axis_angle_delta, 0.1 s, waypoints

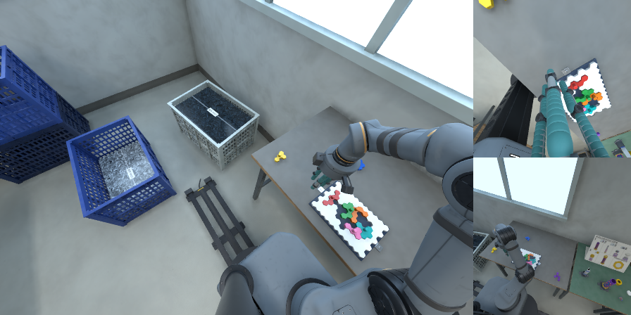R 391 229 876, 0 -1 -100, 99 14 0, 32. Base. Camera -20 222 1505, 30 40 -86, 80 -60 0

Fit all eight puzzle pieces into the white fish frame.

position: 0.2 5.4 0.0; rotation: 0.59 -0.24 -0.77 1.2
base: 0.0 0.0 0.0
